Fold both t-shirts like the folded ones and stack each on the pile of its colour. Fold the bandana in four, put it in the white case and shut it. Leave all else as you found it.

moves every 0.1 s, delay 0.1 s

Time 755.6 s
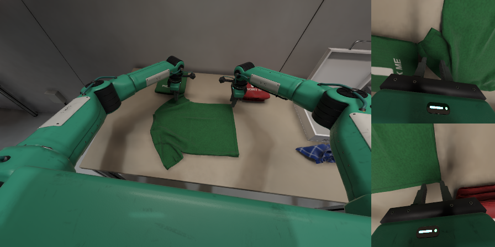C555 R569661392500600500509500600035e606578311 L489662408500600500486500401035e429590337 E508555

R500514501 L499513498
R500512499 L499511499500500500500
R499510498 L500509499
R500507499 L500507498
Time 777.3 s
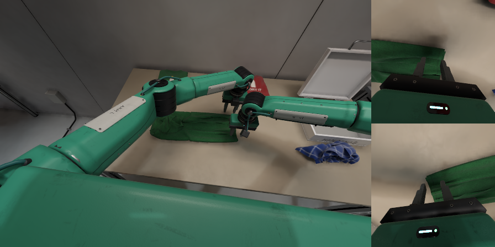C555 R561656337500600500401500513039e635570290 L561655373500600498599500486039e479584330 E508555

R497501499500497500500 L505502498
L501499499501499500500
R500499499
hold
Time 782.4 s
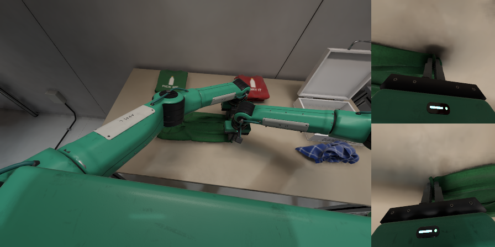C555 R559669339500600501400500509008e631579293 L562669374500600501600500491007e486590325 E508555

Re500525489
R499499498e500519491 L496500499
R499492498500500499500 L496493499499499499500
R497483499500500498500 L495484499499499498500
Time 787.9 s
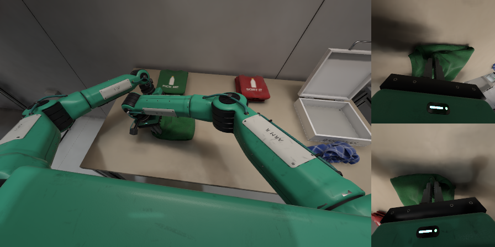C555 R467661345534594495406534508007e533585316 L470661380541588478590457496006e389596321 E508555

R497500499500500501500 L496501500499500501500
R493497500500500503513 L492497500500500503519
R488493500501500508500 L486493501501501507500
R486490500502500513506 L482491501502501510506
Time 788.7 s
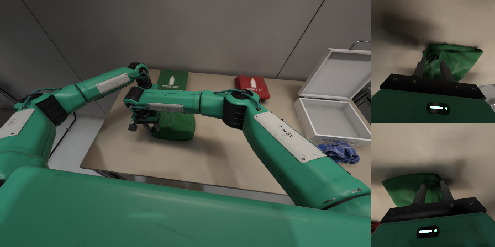C555 R461654345512599498401512509038e541584318 L461654382524595479596474494039e387590323 E508555

R501484498500500504500 L499484502500500504500
R501489498500500502500 L500489500501500503500
hold
R501497498500500500503 L501497499
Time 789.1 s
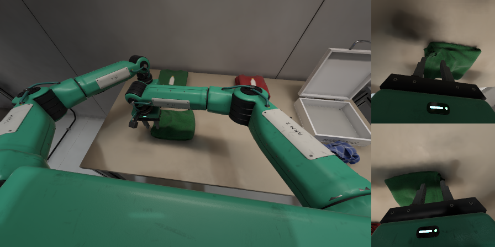C555 R461649345507600499401507509038e547582320 L461649383518596480598480493039e388586325 E508555

hold
hold
hold
hold
hold
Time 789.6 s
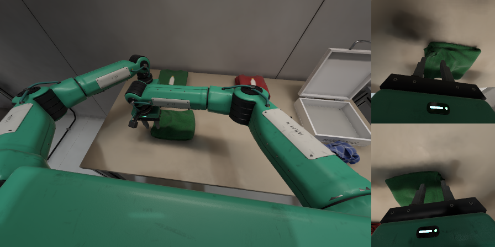C555 R462648345508600499401508509041e547582320 L461649383518596480598480493039e388586325 E508555

hold
R505496497501504501500 L504497501500500501503
R510493495501508502503 L509494503499500502504
R516489494502512502500 L515490506499500503500
R519487493502516502504 L518489507500501504500
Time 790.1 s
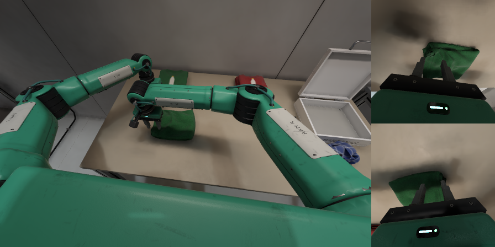C555 R464647343506600500402506517044e550582321 L463647384516596479598482493043e391586326 E508555

R520486492503518502500 L518488508500501504500
R519486492502518503500 L518488508500500504504
R518487492502518503500 L518488508500500504500
R519488492502518503503 L518489507500501504500
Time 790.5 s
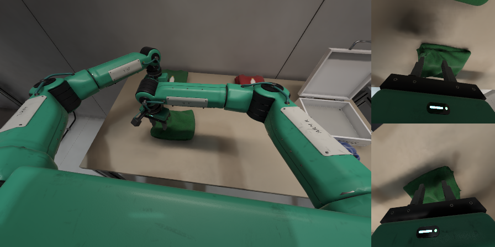C555 R472641341503600502409501542045e560581322 L470643388510597479599488493047e399583331 E508555

R519489492502518503500 L518490507500501505500
R518489493501518504500 L517491506500500505503
R517491493501518504500e521507496 L517492504500500504500
R517493494501518503500 L516493503501500504500
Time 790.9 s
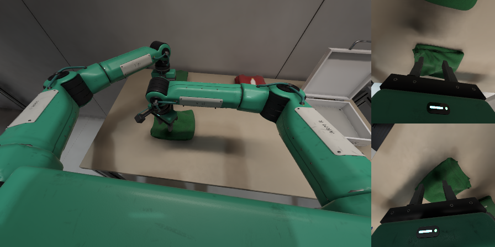C555 R479637338498600505424496565048e571581321 L477639391504598478599494492050e409581336 E508555

R516494495501518503500 L515495502501501504500
R515495496501518504500 L514496500500501504500
R515497496501518504500 L514497499500500504500
R514499496501517504500 L514498498501500504500
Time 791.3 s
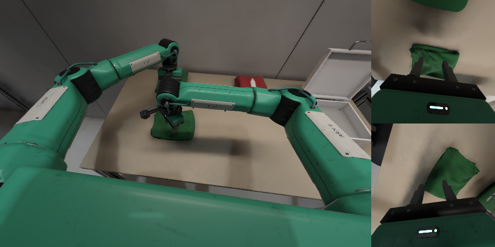C555 R486635336495600508444491582048e579584319 L483638392498598479600500491050e416579338 E508555

R514499497500517505500 L513499497501501504500
R514500497500518505500 L512499497501501504500
R514500497500518505500 L512499497501500504500
R513500497500517505500 L512499497501500503500
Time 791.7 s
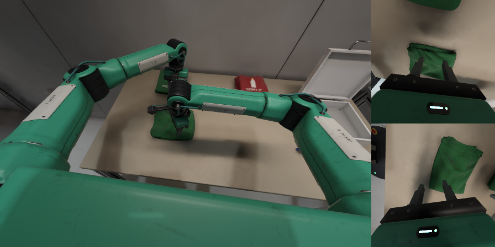C555 R491635335491599510468487594048e587587316 L489638391492598480599506490050e422578340 E508555

R513501498500517505500 L511499498501500503500
R513501498500518505500 L511500498501501504500
R512501498500518505500 L511500497501501504500
R512501497500517505500 L510500497501500504500
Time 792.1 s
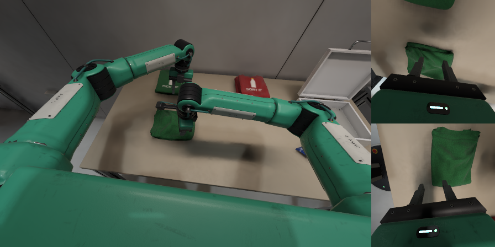C555 R497636334486598513495486599048e594591313 L493638391487597481599511489050e428577341 E508555

R512502496499517506500 L510500497501500504500
R512502498499517506500 L510500498501501503500
R511502498498517506500 L511501498501501503500
R511502498498517506500 L509501497501500504500
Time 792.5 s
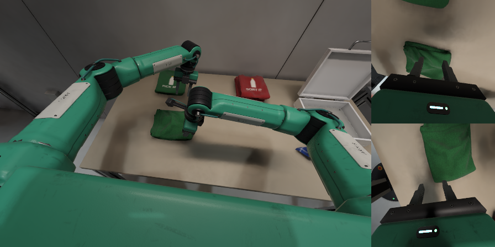C555 R501637334482597516521488597048e601596308 L498639390482597483598516489050e434577341 E508555

R510503497498517506500 L509501497501500504500
R510503497499517506500 L510501497501500504500
R509503498498517507500 L510501497501501503500
R509502498497517507500 L509501498501501503500
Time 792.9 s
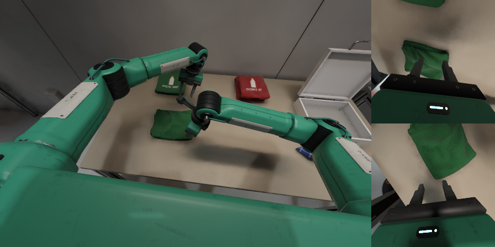C555 R506638333477596519546493589048e606600302 L502640389476596484597522489050e440577341 E508555

R508503498497517507500 L509501498502500504500
R507504498497516507500 L510501498502500504500
R507504498497516507500 L510501497501501503500
R507503498496516507500 L509502497501501503500
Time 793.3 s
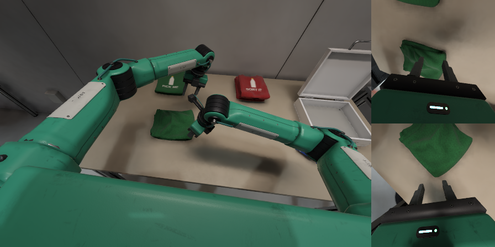C555 R509640333472594520566503575048e611606296 L506640389471595486595528489050e446576341 E508555

R506504498496516507500 L510502497501500504500
R505505499496516507500 L510503497501500504500
R505506500495516507500 L510504495502501504500
R506507501495516507500 L509506494502501504500
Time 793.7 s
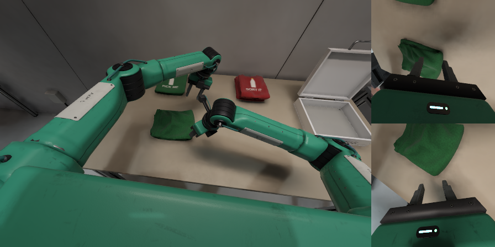C555 R512642332467592522581515556048e614610290 L510642388466593487594533489050e453576340 E508555

R505508503495516507500 L509508492502501504500
R505510504495516507500 L509510490502500504500
R505512505494516508500 L508511488502500503500
R504513505494515508500 L508512488502501503500
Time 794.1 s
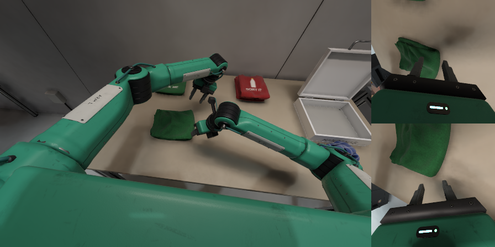C555 R514646334463590523590528534048e616616284 L514646385460591490591539489050e459578339 E508555

R504513506494515507500 L509513487502501504500
R504513506494515507500 L509514487502501504500
R503512506494514507500 L507513487502500503500
R502511505495512506500 L506511488502500503500
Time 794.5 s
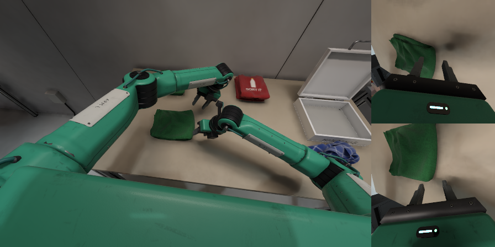C555 R516652337458588523591540510048e617621277 L518652380455589494589544489050e464581337 E508555

R500508504497509505500 L504508491502500502500
R501506502498506503500 L502505494501501501500
R500502501499503501500 L500502497
hold
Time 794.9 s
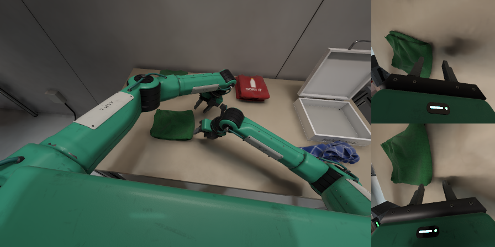C555 R517655339456586524589546498048e617624274 L520656377453588496588547489050e466584335 E508555

R499499499500500500500 L499499499
R499499499
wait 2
R498499499 L498499499
R497499499 L497500499
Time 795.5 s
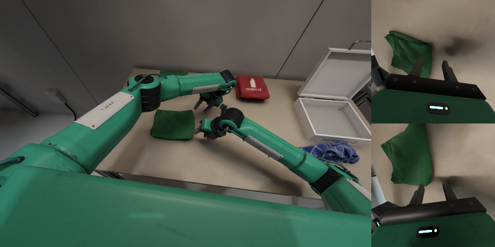C555 R517655339455586524588547497048e616624273 L520656377453588496588547489050e467584335 E508555

hold
L498499498
hold
hold
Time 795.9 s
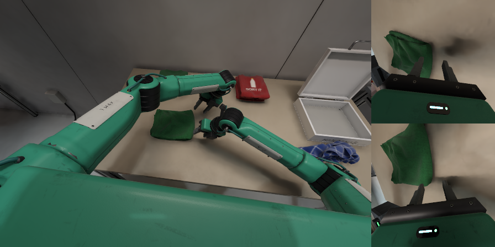C555 R516655339455586524588546497048e616624274 L520656377453588496588547489050e466584335 E508555

R496502500 L496501500501499500500
R493506500500501499500 L493504500
R490510501499502498500 L489508500501499500500
R489512502499502498500 L487510500501498499500
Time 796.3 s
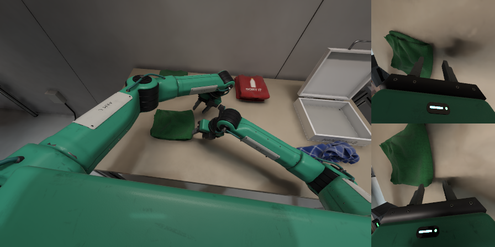C555 R515657339456587524589546496048e615625274 L518657377453588496588547491050e465584336 E508555

R488512502499502498500 L486511500502498498500
R487512501499502498500 L486511500502498498500
R487512502499503497500 L486512499502499497500
R488511502499502497500 L486512500502499496500
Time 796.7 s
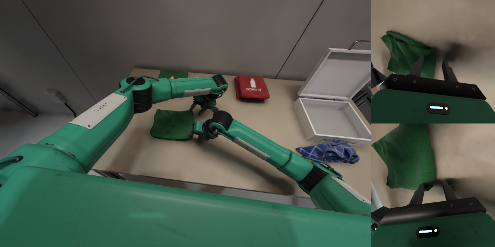C555 R510663340460588524590543493048e609627276 L513662377455589497589545494050e459587337 E508555

R488508502500501498500 L486509500
R488505501500501499500 L487505500
R490502500500501499503 L490502500
R493500500500500500503 L493501500
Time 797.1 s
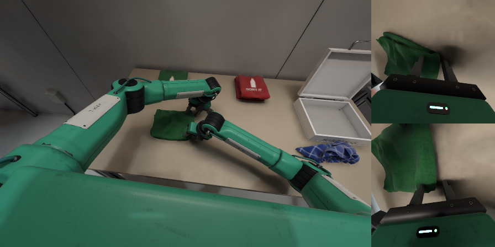C555 R505666341463590524591541491048e604630278 L508666378458591498591542495050e452589337 E508555

R496499500 L496500500
R498499500 L498499499
hold
hold
hold
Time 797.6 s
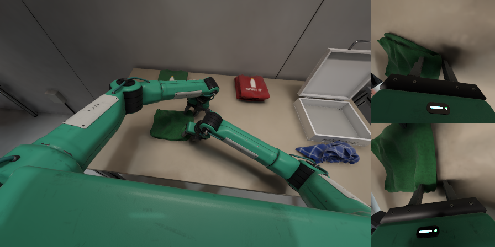C555 R504666342462589524591541491051e602630279 L506667378458591498591542495050e450589337 E508555

hold
hold
hold
R500500499
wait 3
R499500499500500499494 L500500499500499499496
R499501499500500499489 L500500499500499499490
R498501499 L499501499500500500500
R498500499500500500495 L499500499501500500496
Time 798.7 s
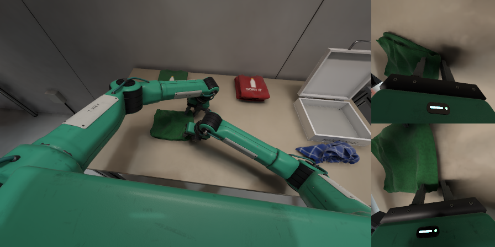C555 R504667342463590524591540491040e602630279 L506667378458591497591542496040e450589337 E508555

R498500499 L499500499
R498501500500500500495 L499500499500500500495
R498501500 L500501499
R498500499500500500495 L500501499500500500494
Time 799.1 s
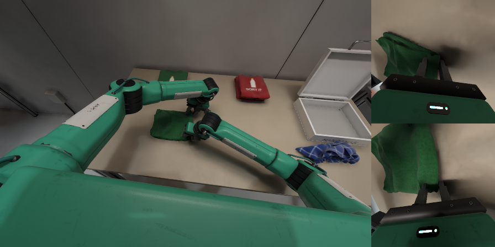C555 R503667342463590524591540491030e601630279 L506667378458591497591542496031e450589337 E508555

R498500499
R498501499501500500495 L499500499500500500495
R498501499
R498501499500500500495 L500501499500500500495
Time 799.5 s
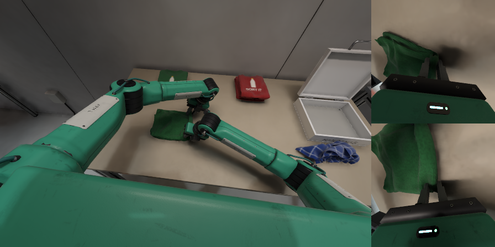C555 R502668342463590524591540491021e601630279 L506668378458591497591542496020e450589337 E508555

hold
R499501500500500500494 L500501499500500500495
R501501500 L501500499
R502502499 L502501499
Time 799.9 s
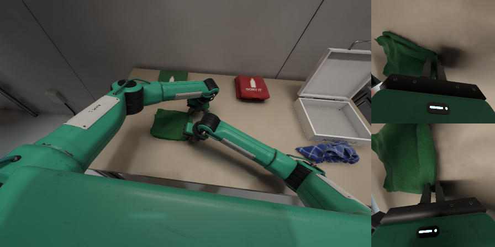C555 R502668342462589524591541491012e600631279 L506668378458591497591542496012e451590337 E508555

hold
hold
R500502500500500499496 L499500499500500499496
hold
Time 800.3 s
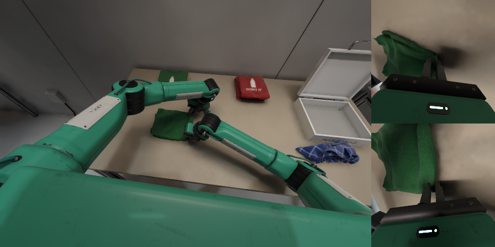C555 R502668342462589524591541491010e601631279 L507668378458591497591542496010e452590337 E508555

R501502499
R501502499499500500495 L500500500500500500495
R501502500499500500495 L500500500500500500495
hold
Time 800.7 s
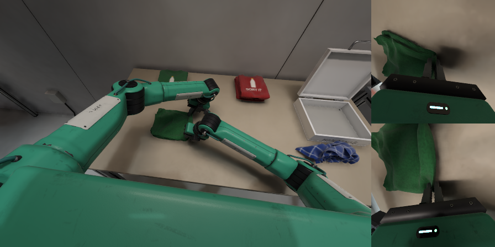C555 R502668342462589524591541491007e601631279 L507668378458591497591542496009e452590337 E508555

hold
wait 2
R501503499500501499500
hold
hold
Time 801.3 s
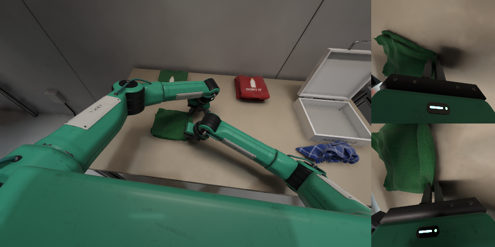C555 R502668342462589525591541491007e601631279 L507668378458591497591542496009e452590337 E508555

R500501499 L499499499
R499495499499500498500 L498492499
R498486500 L497483500500500498500
R495474500499500497500 L495472500500500497500
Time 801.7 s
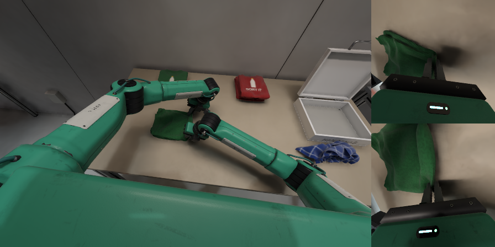C555 R502666342463590524591540491007e601630279 L507666378458591497591542496008e451589337 E508555

R492465499499500496500 L492463500499500496500
R490461499499500496500 L490460499499500496500
R490462499499501495500 L490460499499499495500
R489462499499500494500 L489462499499500494500
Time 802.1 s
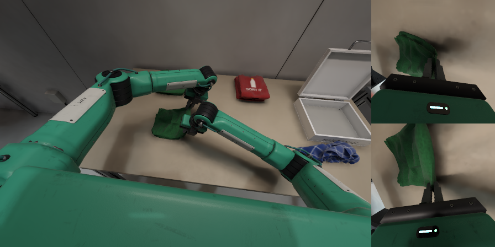C555 R499652342468592523593535490007e597626287 L504652378464593497593536495008e442582340 E508555

R487462500500500493500 L488462500498501493500
R485463500500500492500 L487463500498502493500
R485463499500499492500e475475530 L486463500498502493500
R485463499500499492500e481465533 L485463499498502492500
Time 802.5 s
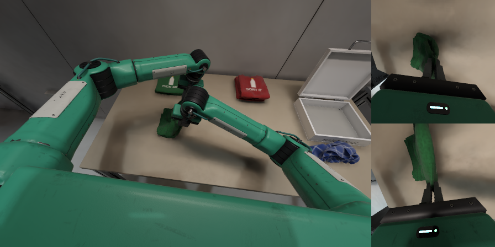C555 R494637342478595523596525490007e588619298 L499636378473596495596527493008e430575341 E508555

R486464499500499492500e485454535 L485463500498501492500
R488464500500498493500e489447533 L485464500499501492500
R491464500500497494500e492445529 L484464501499500493500
R492464500500496495500e494444525 L483465501499497494500e478480497
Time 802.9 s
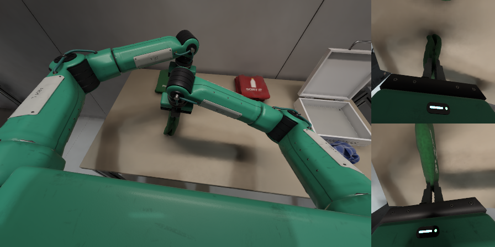C555 R489621342488597522599514492007e582601312 L492621379484599494598515491008e419569341 E508555

R493464501499494495500e495444520 L483465502500495495500e479476497
R494464502499492495500e495449515 L482464502500493495500
R495465503500491495500e495452511 L481465502500490495500
R496467504500489495500e496455508 L481467503500488495500
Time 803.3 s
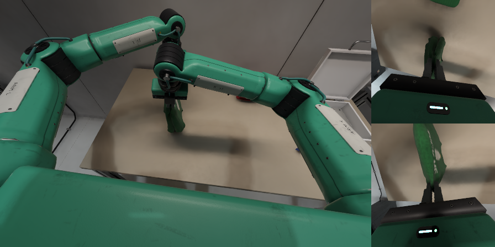C555 R486607344493598521600507502007e579578321 L484606380492599492600508499008e409561339 E508555

R496469505500488495500e495465505 L482469503500486495500
R498478506500487496500e494477503 L485477503500485495500
R501486507501486496500e499489501 L489486503501485496500
R506493509502485497500e503494500 L493494504501485496500
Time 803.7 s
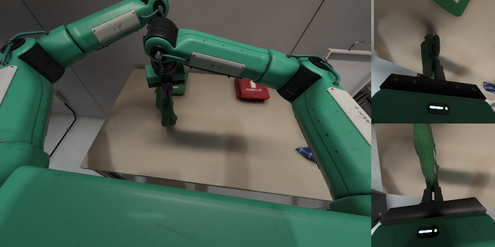C555 R484596347496598520598500519007e577562324 L477596382501600492598500520008e401557336 E508555

R509496511502485497500 L496495504501484496500
R512498512502485497500 L496498504502484496500
R514497512503485496500 L496497504503484496500
R515498513503485496500 L497498504503485495500
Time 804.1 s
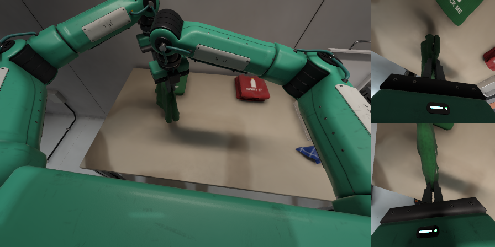C555 R488595352496598522591495541006e579559323 L474594385508600495591494542008e396557334 E508555

R516498515503486496500 L498498504503485496500
R517498516503486496500 L499498505503485496500
R518498516503485496500 L499498505503484496500
R518498516503485496500 L499498505503484496500
